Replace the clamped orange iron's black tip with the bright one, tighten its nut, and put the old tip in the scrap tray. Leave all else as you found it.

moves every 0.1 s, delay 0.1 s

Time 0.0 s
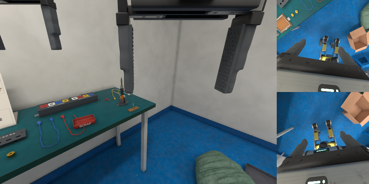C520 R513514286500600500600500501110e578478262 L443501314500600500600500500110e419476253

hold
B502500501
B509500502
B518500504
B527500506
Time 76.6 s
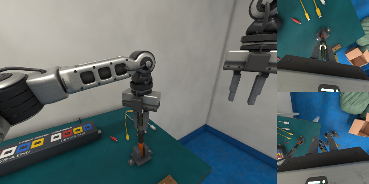C520 R569534322500600500582500443030e607497263 L503564334500600500593500463019e439523302

L499500499499454500500
L500500500500444500500
L500500500500443500500
L501500500500443500500
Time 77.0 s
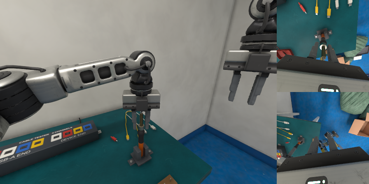C520 R569534322500600500582500443030e607497263 L503564333500600500599500516029e439522302

L500500500500444500500e501492498
L500500500500444500500
L500500500500444500500
L500500500500444500500
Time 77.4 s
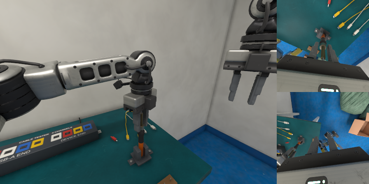C520 R569534322500600500582500443030e607497263 L503564333500600500554500584029e439519301

L500500500500444500500
L500500500500444500500
L500500500500444500500
L500499500500444500500e501489496
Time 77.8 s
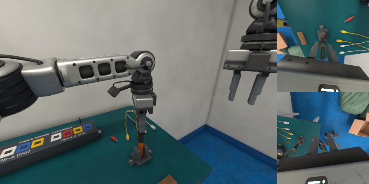C520 R569534322500600500582500443030e607497263 L503564333500600499474501597029e439517300

L500500500500444500500
L500500500500444500500
L500500500500444500500
L500499500500444500500
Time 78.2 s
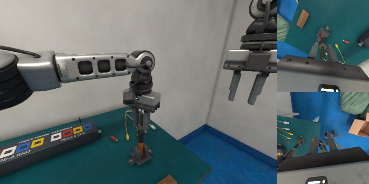C520 R569534322500600500582500443030e607497263 L503564333500600500411501546029e439513299

L500500500500444500500
L500500500500444500500
L500500500500444500500
L500500500500444500500
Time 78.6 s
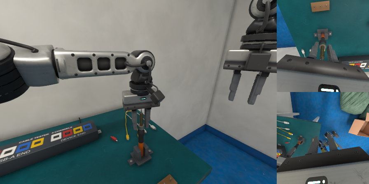C520 R569534322500600500582500443030e607497263 L503564333501600500410501456029e440508297

L500500500500443500500e506487494
L500500500500443500500
L500499500500444500500
L500500500500444500500
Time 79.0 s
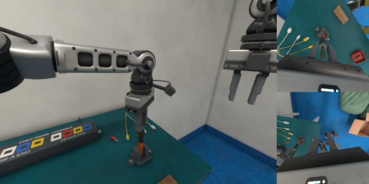C520 R569534322500600500582500443030e607497263 L503564334500600501473501404029e442503294

L500500500500452500470
L500500500500490500500
L500500500499532500500
L500500500499552500500
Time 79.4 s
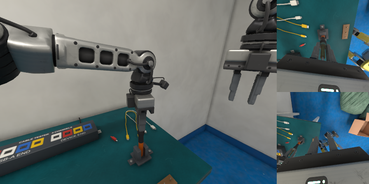C520 R569534322500600500582500443030e607497263 L503564333500600501518501402021e443502293

L500500500500556500500
L500500500500557500500
L500500500500557500500
L500500500500556500500
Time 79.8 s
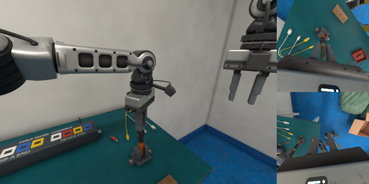C520 R569534322500600500582500443030e607497263 L503564333500600500433500425021e441508296

L500500499500556500500
L500500499500556500500
L500500499500556500500e498506503
L500500499500556500500
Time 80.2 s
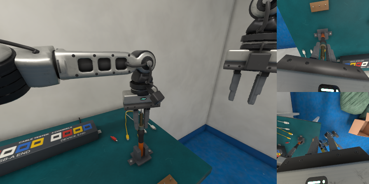C520 R569534322500600500582500443030e607497263 L503564333500600501401500489021e440511298

L500500499500556500500
L499500499499556500500
L499500499499556500500
L499500499500556500500
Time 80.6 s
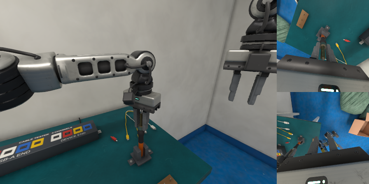C520 R569534322500600500582500443030e607497263 L503564333501600500425500566021e439514299

L499500499500557500500
L499500500500557501500
L499500500500556501500
L499500500500556501500
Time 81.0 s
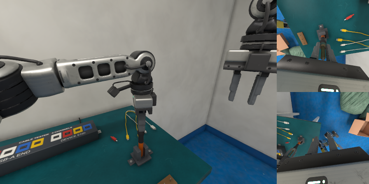C520 R569534322500600500582500443030e607497263 L503564333501600500499500600021e439518300

L499500500500556500500e500503501
L499500500500556500500
L499500500500556500500
L499500500500556501500
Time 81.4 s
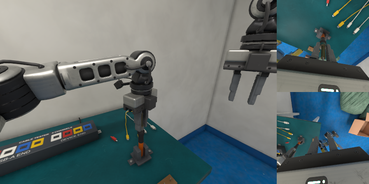C520 R569534322500600500582500443030e607497263 L503564333500600500573500568021e439520301

L499500500500556501500
L499500500500556500500
L499500500500553500500
L500500500500533500500
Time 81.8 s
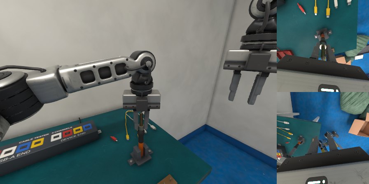C520 R569534322500600500582500443030e607497263 L503564333500600500598500482021e439523302

L500500500500512500500
hold
hold
L500500500500477500510
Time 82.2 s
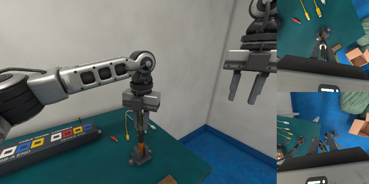C520 R569534322500600500582500443030e607497263 L503564333500600500593500463021e439523302

L500500500500454500500
L500500500500444500500e500492498
L500500500500444500500
L500500500500444500500
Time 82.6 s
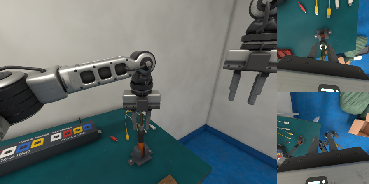C520 R569534322500600500582500443030e607497263 L503564333500600500596500526031e439521301

L500500501500444500500
L500500500500444500500
L500500500500444500500
L500500500500444500500
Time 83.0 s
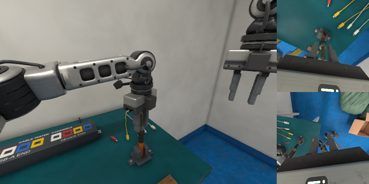C520 R569534322500600500582500443030e607497263 L503564333500600500555500584031e439519301

L500500500500444500500
L500500500500444500500e500491497
L500500500500443500500
L500499500500443500500
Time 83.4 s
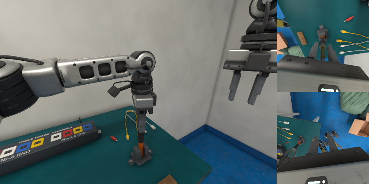C520 R569534322500600500582500443030e607497263 L503564333500600500475500597031e439517300

L500500500500444500500
L500500500501444500500
L501500499500444500500
L500500500500444500500
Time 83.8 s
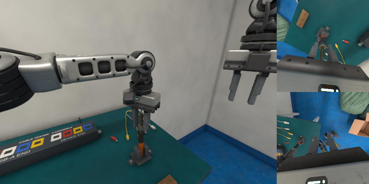C520 R569534322500600500582500443030e607497263 L503564333500600500407500536031e440513299

L500500501500444500500e502488495
L500500500500444500500
L500499500500444500500
L500500500500444500500
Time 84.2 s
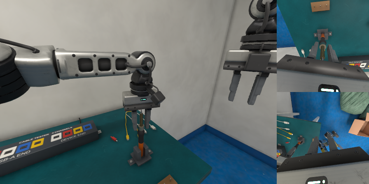C520 R569534322500600500582500443030e607497263 L503564333500600500411500455031e441508297

L500500500500444500500
L500500500500444500500
L500500500500444500500
L500500500500444500500
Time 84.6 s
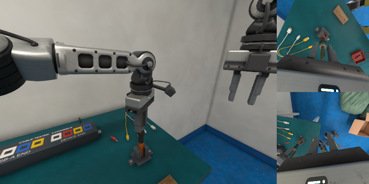C520 R569534322500600500582500443030e607497263 L503564334500600500463500407031e442506295

L500499500500451500469
L500500500500490500500
L500500500500532500500
L499500500500552500500
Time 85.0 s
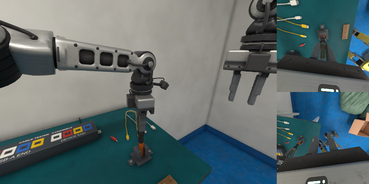C520 R569534322500600500582500443030e607497263 L503564333500600500518500402020e443503294

L499500500500556500500
L499500500500557500500
L500500500500556500500
L500500500500556500500e499507503
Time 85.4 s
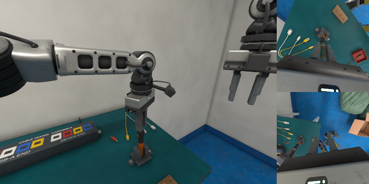C520 R569534322500600500582500443030e607497263 L503564333500600500433500425019e440509297

L500500500500556500500
L499500500500556500500
L499500500500556500500
L500500500500556500500
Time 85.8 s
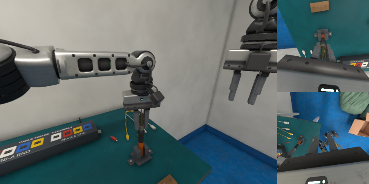C520 R569534322500600500582500443030e607497263 L503564333501600500401501488019e440511298

L500500500500556500500
L500500500500557500500
L500500500500557500500
L500500500500556500500
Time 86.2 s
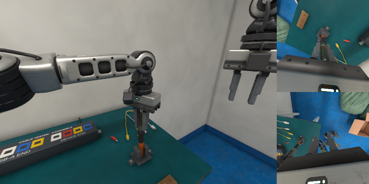C520 R569534322500600500582500443030e607497263 L503564333500600500425500566019e439515299

L500500500500556500500
L500500500500556500500e499504501
L500500500500556500500
L500500500500556500500
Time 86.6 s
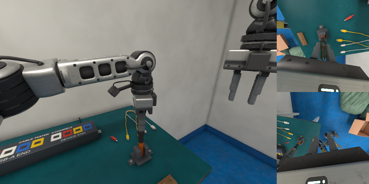C520 R569534322500600500582500443030e607497263 L503564333500600500498500600019e439518300

L500500500500556500500
L500500500500556500500
L500500500500557500500
L500501500500557500500
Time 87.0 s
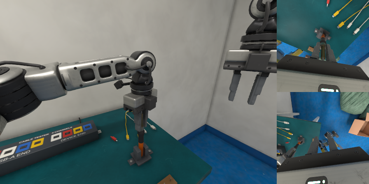C520 R569534322500600500582500443030e607497263 L503564333500600500573500568019e439521301

L499501500500556500500
L499501500500556500500
L499501500500552500500
L500501500500533500500
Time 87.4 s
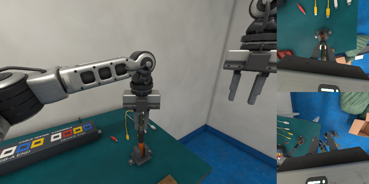C520 R569534322500600500582500443030e607497263 L503564333500600500600500492019e439523302

hold
L499500500500502500500
hold
hold
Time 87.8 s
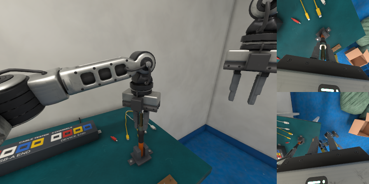C520 R569534322500600500582500443030e607497263 L503564333500600500593500463019e439524302

L499500500499477500510
L499500500499453500500e499493498
L500500500500444501500
L501500500500444501500
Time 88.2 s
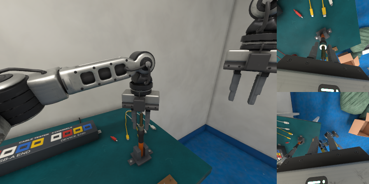C520 R569534322500600500582500443030e607497263 L502565333500600499600500495029e439523302

L501500499500444500500
L500500500501444500500
L500500500500444500500
L500500500500444499500
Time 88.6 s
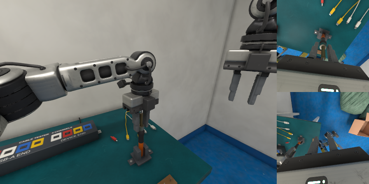C520 R569534322500600500582500443030e607497263 L503565333499600500563500578029e439520301

L500499500500444500500
L500500500500443500500
L500500500500443500500e500490497
L500500500500444500500
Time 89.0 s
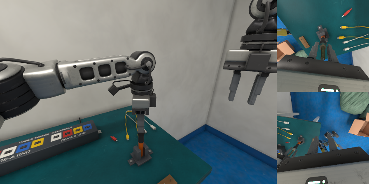C520 R569534322500600500582500443030e607497263 L503565333500600500484500599029e439517300

L500499500500444500500
L500500500500444500500
L500500500500444500500
L500500500500444500500
